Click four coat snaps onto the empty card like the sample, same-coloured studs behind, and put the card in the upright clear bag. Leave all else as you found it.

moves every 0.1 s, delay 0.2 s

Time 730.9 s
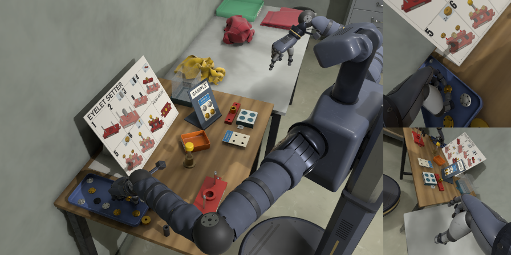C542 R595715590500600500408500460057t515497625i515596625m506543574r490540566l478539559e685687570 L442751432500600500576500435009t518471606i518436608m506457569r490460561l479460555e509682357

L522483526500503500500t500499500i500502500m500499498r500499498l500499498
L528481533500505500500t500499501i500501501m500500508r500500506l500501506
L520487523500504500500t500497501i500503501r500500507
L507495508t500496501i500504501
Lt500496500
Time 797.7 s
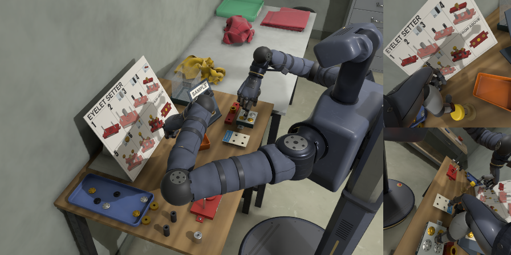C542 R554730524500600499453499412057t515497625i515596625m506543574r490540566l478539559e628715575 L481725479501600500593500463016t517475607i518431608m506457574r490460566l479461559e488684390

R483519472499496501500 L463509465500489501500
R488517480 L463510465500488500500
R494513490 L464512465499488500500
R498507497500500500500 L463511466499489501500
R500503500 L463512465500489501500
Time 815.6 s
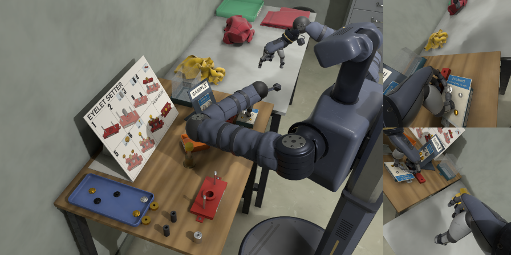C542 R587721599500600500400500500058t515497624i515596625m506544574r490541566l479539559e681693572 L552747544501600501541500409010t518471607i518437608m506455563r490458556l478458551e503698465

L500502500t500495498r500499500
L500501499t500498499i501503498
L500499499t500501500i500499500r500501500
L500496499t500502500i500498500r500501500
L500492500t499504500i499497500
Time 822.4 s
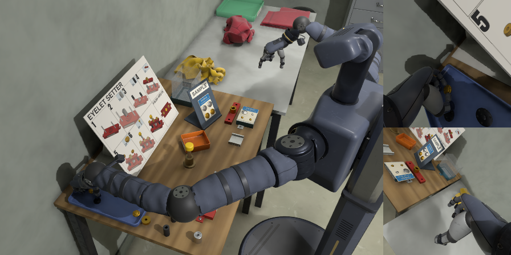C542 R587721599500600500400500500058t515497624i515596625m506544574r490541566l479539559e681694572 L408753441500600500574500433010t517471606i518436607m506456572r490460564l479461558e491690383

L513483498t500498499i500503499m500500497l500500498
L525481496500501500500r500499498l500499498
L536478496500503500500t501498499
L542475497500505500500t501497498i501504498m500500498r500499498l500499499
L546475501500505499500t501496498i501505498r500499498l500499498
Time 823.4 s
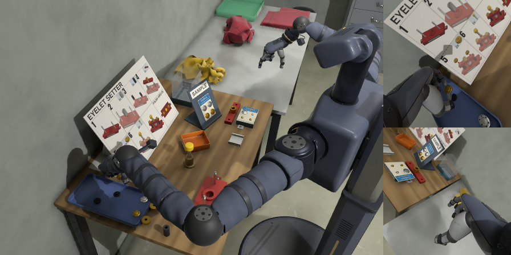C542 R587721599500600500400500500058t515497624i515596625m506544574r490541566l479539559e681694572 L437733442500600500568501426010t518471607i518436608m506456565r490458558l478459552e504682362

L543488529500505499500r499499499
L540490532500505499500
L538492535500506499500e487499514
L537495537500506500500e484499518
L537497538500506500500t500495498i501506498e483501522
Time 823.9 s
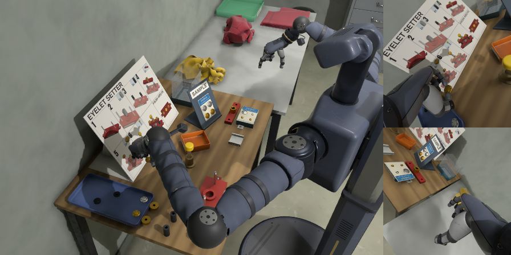C542 R587721599500600500400500500058t515497624i515596625m506544574r490541566l479539559e681694572 L461726455500600500560500420010t517471607i518436608m506455563r490457556l478458551e505681361

L537498538500505499500t500497498i501504498e481502527
L537499538500505499500m500500501r500500501l501500501
L537501537500506500500t500498499m500501502r500501501
L537503536501506500500m500501503r500501502l501501502
L538503536501505500500i500503499r500501502
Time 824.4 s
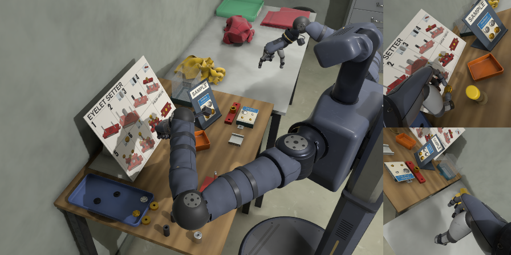C542 R587721599500600500400500500058t515497624i515596625m506544574r490541566l479539559e681693572 L479724474500600500553500415010t517471607i518436608m506455563r489457556l478458551e495682375

L539504535500505500500m500500502l500501502
L539506535500506500500e487502545
L539507535500506499500
L539508534500505500500
L539510533500505500500
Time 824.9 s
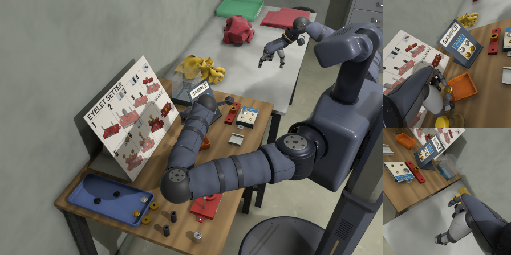C542 R587721599500600500400500500058t515497624i515596625m506544574r490541566l479539559e681693572 L501726496500600500542500409010t517471607i518436608m506456566r490458559l478459554e487684396

L539510532501505500500
L539511532501505500500e503508549
L540512532500505500500e505506549
L540512532500505500500e510507551
L539513532500505500500e512510547
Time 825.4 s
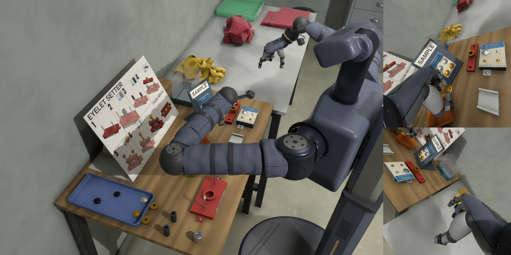C542 R587721599500600500400500500058t515497624i515596625m506544574r490541566l479539559e681693572 L522731514500600500533500406010t517471607i518436608m506456566r490458559l478459554e485688423

L538513531e516511546
L536514529501501500500e519510544
L530513524l501500500
L521512517
L511512508
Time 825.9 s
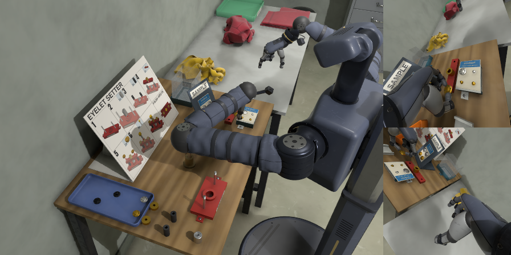C542 R587721599500600500400500500058t515497624i515596625m506544574r490541566l479539559e681693572 L543739531500600500527500404010t517471607i518436608m506456566r490458559l478459554e492693450

L503511502
L500507500
hold
L500501500
hold
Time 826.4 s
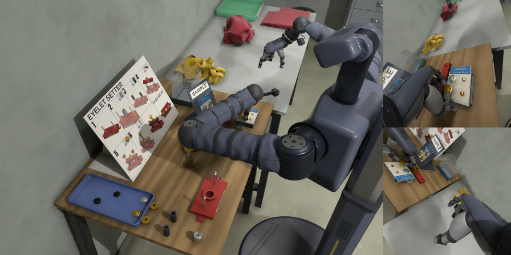C542 R587721599500600500400500500058t515497624i515596625m506544574r490541566l479539559e681693572 L549744536500600500527500404010t517471607i518436608m506456566r490458559l479459554e496697456

hold
hold
L500502499
L499504498
L499506498
L500506499
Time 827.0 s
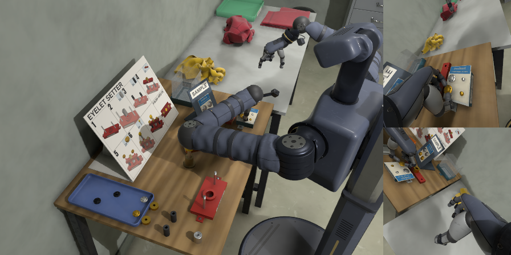C542 R587721599500600500400500500058t515497624i515596625m506544574r490541566l479539559e681693572 L549745536500600500527500404010t517471607i518436608m506456566r490458559l479459554e496697456

L500505500
L500505500i501504498
hold
Lt500497499i501505498m500500499r500500499l500500499
Lt500496499i501506498m500500498r500499498l500499498
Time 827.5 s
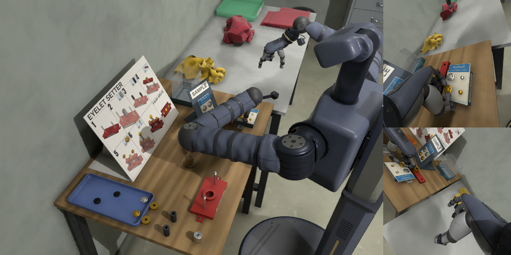C542 R587721599500600500400500500058t515497624i515596625m506544574r490541566l479539559e681693572 L549747536500600501527501404010t517471606i518436607m506456566r490458559l479459554e496699455

Lm500500497
Li501505498m500500498
L500502500t500499500i500502500m500500501r500501501l500501501
L500501500t500501500i500499500m500500502l500501501
L500498500t500503500i500498500
L500495500t500504501i500496500
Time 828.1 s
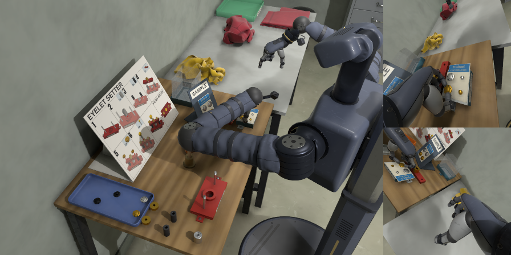C542 R587721599500600500400500500058t515497624i515596625m506544574r490541566l479539559e681693572 L549747536500600501527501404010t517471606i518436607m506456565r490458558l478459552e496699455

L500487500t499505500i499495500m500500501r500500501l501500501
L500480499t497512501i498488500m500501504r500501504l500500503
L500476499t497515509i497481513m500500506r500501504e498484502
L498475498t499517516i498481518m500500506r500501504l500500503e497483500
L489481489499500500500t502513515m500500504r500500504e491487488
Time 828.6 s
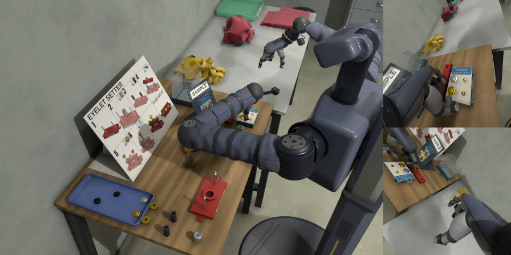C542 R587721599500600500400500500058t515497624i515596625m506544574r490541566l479539559e681693572 L549741535500600500527500404023t515480607i516427608m506456568r490459561l478460555e496696456

L478488478t502507509i501495506m500500503r500500502l501500502e485493473
L469490470498499499500t501502503i500499501r500500502e482494462
L464490465497498499500t500501501r500500502e481492454
L463490463497498499500l500500501e484490451
L463490463497498499500t499502500r500500501l500501501e487491448
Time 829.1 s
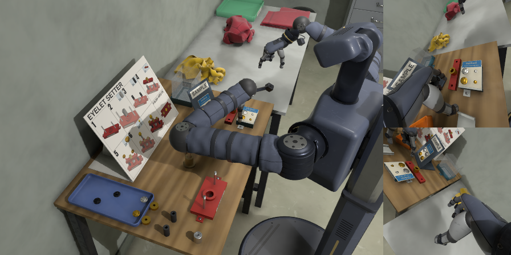C542 R587721599500600500400500500058t515497624i515596625m506544574r490541566l479539559e681693572 L538732525501600498528498404047t516495624i515410625m506456574r490460565l478460558e490690446

L463489463497498499500e491492447
L463489463497498499500e495490448
L463490463497498499500l501501501
L463490463497498499500
L463491462496498499500
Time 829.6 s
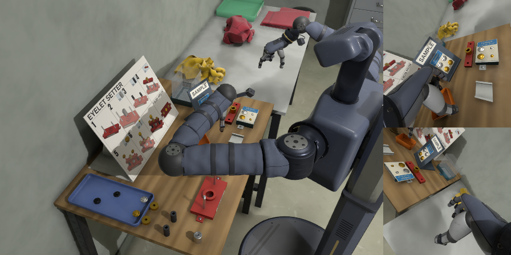C542 R587721599500600500400500500058t515497624i515596625m506544574r490541566l479539559e681693572 L521727507503600494531494405049t515497624i515409625m506456574r490460566l478461559e484685417

L464491461496498499500
L464492461497498499500
L465493461497498499500
L466496459497498499500
L467497458497498499500
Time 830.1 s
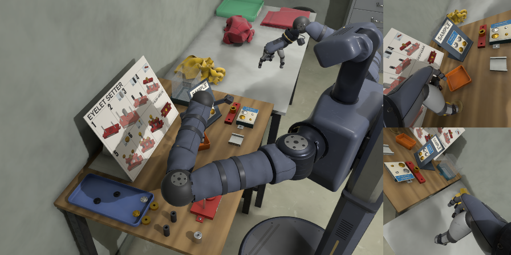C542 R587721599500600500400500500058t515497624i515596625m506544574r490541566l479539559e681693572 L499722483505599489535487407049t515497624i515409625m506456574r490460566l479461560e488682390

L468499457496498499500
L470501457496498499500
L472505455497498499500
L474508454497498499500
L476510453497498499500
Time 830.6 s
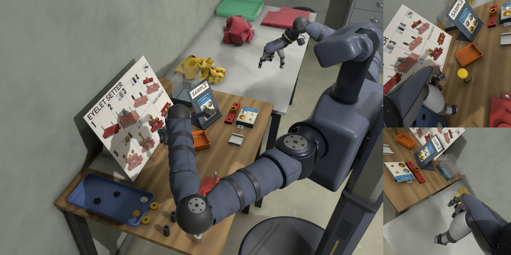C542 R587721599500600500400500500058t515497624i515596625m506544574r490541566l479539559e681693572 L482721460508598483538481409049t515497624i515409625m506456574r490460566l479461560e498681370

L476510453497498499500
L476511454497498499500
L476512454497498499500
L476512454496498499500
L476512454e513500488
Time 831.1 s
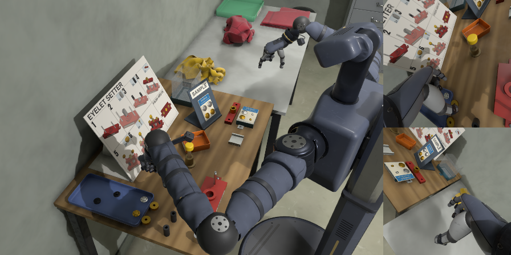C542 R587721599500600500400500500058t515497624i515596625m506544574r490541566l479539559e681693572 L469727434511597479541476412049t515497624i515409625m506456574r490460566l479461560e511679355

L477514456498499500500e512501489
L478515458e510500492
L482515466
L487515475
L494513488
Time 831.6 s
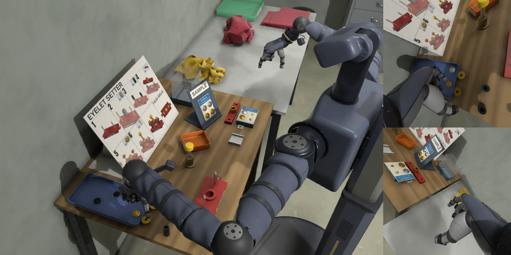C542 R587721599500600500400500500058t515497624i515596625m506544574r490541566l479539559e681693572 L457734410513596476542473414049t515497624i515409625m506456574r490460566l479461560e518678349

L498511496
L500507500
hold
hold
hold
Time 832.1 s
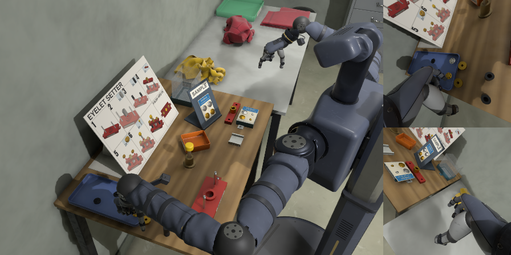C542 R587721599500600500400500500058t515497624i515596625m506544574r490541566l479539559e681693572 L455740405512596476542473414049t515497624i515409625m506456574r490460566l479461560e519678348

L501505501
L502510501
L502510500
L501508500
L500505503
L499502506
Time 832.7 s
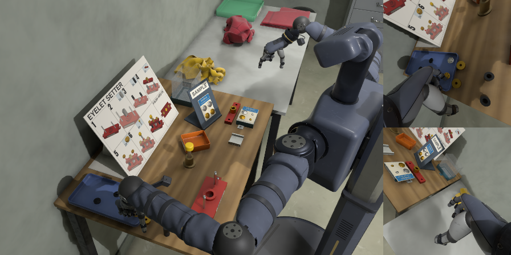C542 R587721599500600500400500500058t515497624i515596625m506544574r490541566l479539559e681693572 L455743406512596475542473414049t515497624i515409625m506456574r490460566l479461560e519678348

L498500508
L499500507
L500500504
Li501499500
hold
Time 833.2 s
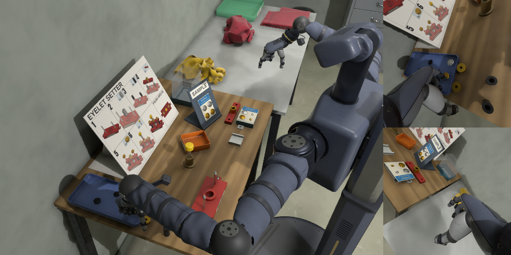C542 R587721599500600500400500500058t515497624i515596625m506544574r490541566l479539559e681693572 L455744409512596475542473414049t515497624i515410625m506456574r490460566l479461560e517678350

hold
L499496499t500497497i500506491
L499492499t501491490i501512482
L498494502502504500500t500488483i500511483
L497499507505509501500t500491485i501509490
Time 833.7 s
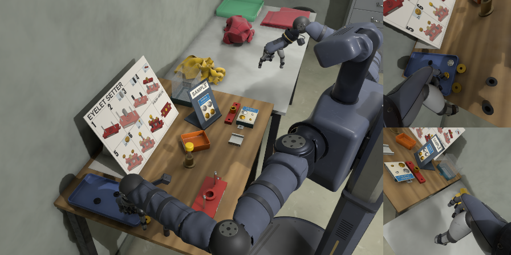C542 R587721599500600500400500500058t515497624i515596625m506544574r490541566l479539559e681693572 L455744409512596475542473414047t515496624i515411624m506456574r490460566l479461560e517678350

L495502510507512502500t500491491i501510498
L495503512508513502500t501490497i501505500
L495503513509514502500i500505500
L495503512509514502500t500498500i500502500
L494503512509514502500t500500499
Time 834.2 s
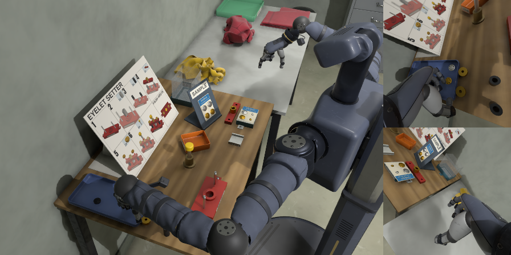C542 R587721599500600500400500500058t515497624i515596625m506544574r490541566l479539559e681693572 L452743413507598483528482406022t516480607i517429608m506456574r490460566l479461560e515679351

L495502511508513502500
L496502509507511501500t500501499i500501499
L497503507505508501500t500498500i500504499m500500499r500500498l500500499
L498506504503504501500t500499500i500501499m500501500r500500499l500499500
L500508501t500497500i500503500m500500499r500500499l500500499
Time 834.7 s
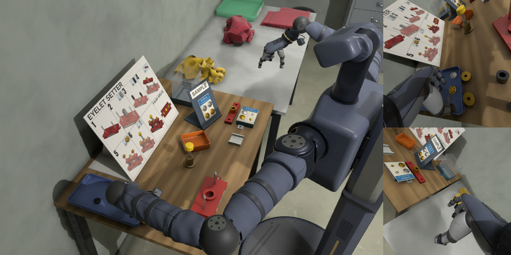C542 R587721599500600500400500500058t515497624i515596625m506544574r490541566l479539559e681693572 L449744420501600498504498400018t517477606i517431608m506456574r490460566l479461560e511680355

L500506500t501499500i500498500m500500501r500500501l500500501
L500503500i500498501
hold
hold
hold
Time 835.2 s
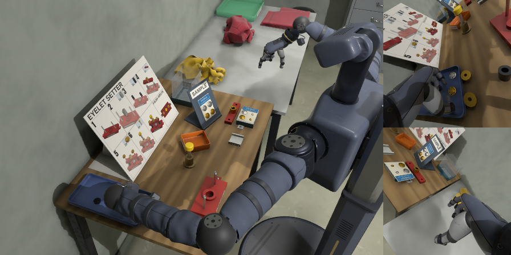C542 R587721599500600500400500500058t515497624i515596625m506544574r490541566l479539559e681693572 L449747421500600500501500400015t517475606i517432607m506456574r490460566l479461560e510681356

L501507500
L501513500
L501514500
L501511500
L500507501
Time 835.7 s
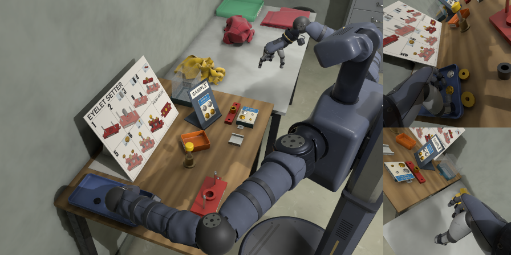C542 R587721599500600500400500500058t515497624i515596625m506544574r490541566l479539559e681693572 L449751421500600500501500400016t517475606i517431608m506456574r490460566l479461560e510681356

hold
L500502500
hold
Li499499501
hold
Lt500496500i500503501
Li500504501
Lt500496501
Lt500497500i500504500
